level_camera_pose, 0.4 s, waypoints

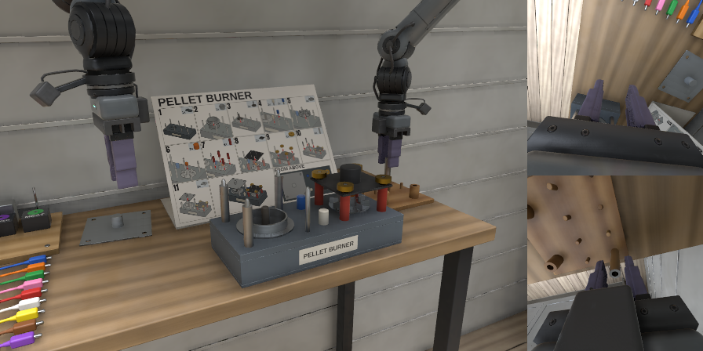R 317 302 1022, 0 100 -1, -33 0 95, 30. L -218 185 587, 0 100 0, -51 0 86, 36. Base. Camera 373, -1 31 95, 100 3 0
R579576506500600499467500595030 L445546397500600500449500586036 B500500500

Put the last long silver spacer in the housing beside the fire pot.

R579575505500600500467500595008 L446546397
